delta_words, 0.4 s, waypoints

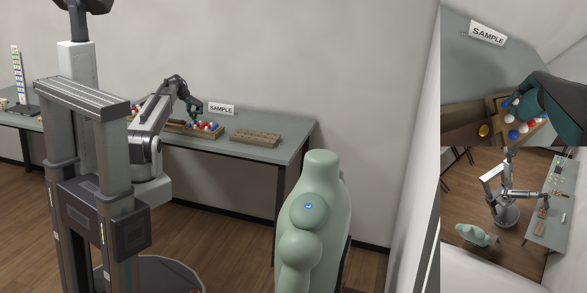R -117 820 2262, 0 100 0, 93 0 38, 0, tips 15 40 122, 21 52 120, 6 37 87, -9 31 79, -18 32 70. Base. Camera 1673, 1 40 92, 100 -2 0

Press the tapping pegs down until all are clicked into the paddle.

R left 2 down 12 near 1t501504498i501501500m500500500r500500499l500500501 B500500500
